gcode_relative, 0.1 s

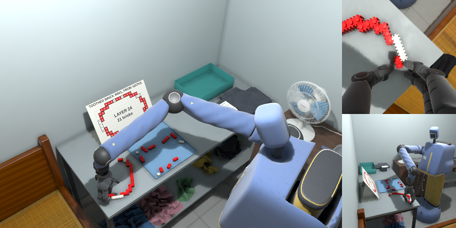R 740 339 802, -2 -1 -100, -39 92 0, 23, tips 0 -24 177, 15 22 178, -15 22 178. Base. Camera -61 921 2320, 41 -59 -69, -80 -60 3

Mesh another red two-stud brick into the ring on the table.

G91 G1 X-0.2 Y0.4 Z4.6 A0.0 B0.0 C0.0 S23.3
